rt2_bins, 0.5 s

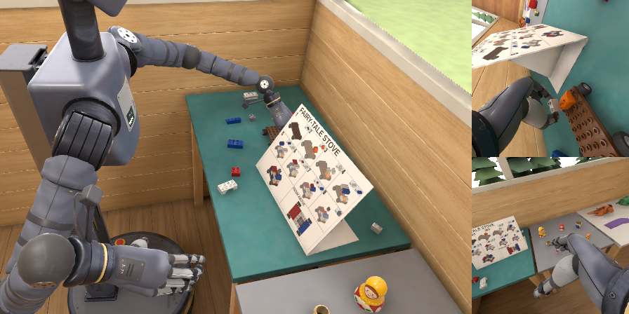R 259 -441 1142, 30 64 -71, 90 -43 0, 96, tips 15 -12 123, 21 106 124, 4 106 125, -13 107 122, -28 104 102. L 658 278 849, 49 7 -87, -14 99 0, 15, tips 14 -26 124, 16 -67 125, 6 -45 63, -10 -43 56, -22 -42 51. Base. Camera 324 -821 1723, 9 74 -67, 100 -7 5

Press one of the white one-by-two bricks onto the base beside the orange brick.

0 128 128 128 128 128 128 0 128 128 128 128 128 128 128 128 128 128 128 128 128 128 128 126 128 120 128 128 128 254 128 128 128 128 128 128 128 128 128 128 128 128 128 128 128 128 128 128
